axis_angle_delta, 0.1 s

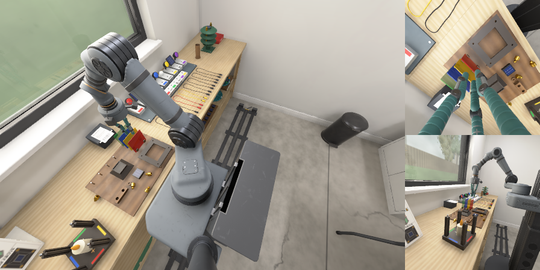R 507 -118 179, -1 1 -100, -100 1 1, 21. Base. Camera -31 106 839, 23 -48 -85, -90 -43 0

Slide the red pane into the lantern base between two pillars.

position: 0.1 0.0 -0.3; rotation: -0.64 -0.30 0.71 0.7
base: 0.0 0.0 0.0
